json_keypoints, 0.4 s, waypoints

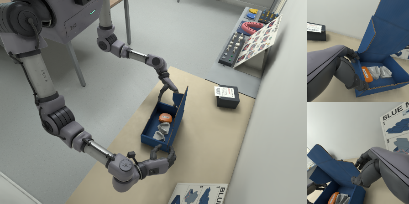R 542 -199 165, -8 92 -37, 99 12 9, 31, tips 15 24 124, 22 70 125, 5 70 125, -13 70 122, -33 71 110. L 438 95 87, 7 -79 -61, -99 -12 5, 75, tips 17 -2 125, 25 -94 125, 5 -90 125, -15 -90 122, -37 -90 109. Base. Camera 626 -554 944, -24 57 -79, 91 42 3
{"right": {"points": [552.1, -310.3, 210.1, 517.3, -202.4, 163.3, 567.4, -196.3, 167.7], "thumb": [15.2, 24.0, 124.2], "index": [22.5, 69.5, 125.4], "middle": [5.0, 69.8, 125.4], "ring": [-12.8, 69.7, 121.8], "little": [-33.0, 70.5, 109.6]}, "left": {"points": [430.3, 190.1, 159.4, 391.4, 89.4, 88.8, 485.3, 100.8, 84.3], "thumb": [16.7, -2.3, 124.5], "index": [24.8, -93.7, 125.4], "middle": [5.0, -90.3, 125.0], "ring": [-14.6, -89.8, 121.7], "little": [-37.0, -89.7, 108.8]}, "base": [0.0, 0.0, 0.000]}

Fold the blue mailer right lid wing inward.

{"right": {"points": [514.3, -311.2, 205.1, 478.7, -203.3, 157.9, 532.5, -197.1, 162.7], "thumb": [15.2, 22.0, 124.2], "index": [22.5, 71.6, 125.4], "middle": [5.0, 70.8, 125.4], "ring": [-12.8, 71.8, 121.8], "little": [-33.0, 72.6, 109.6]}, "left": {"points": [426.6, 188.3, 148.5, 393.9, 89.5, 77.3, 470.8, 99.0, 71.2], "thumb": [15.8, -15.1, 124.3], "index": [24.7, -85.6, 126.1], "middle": [5.0, -86.8, 125.0], "ring": [-14.7, -86.2, 121.7], "little": [-36.1, -86.2, 109.7]}, "base": [0.1, 0.1, 0.000]}
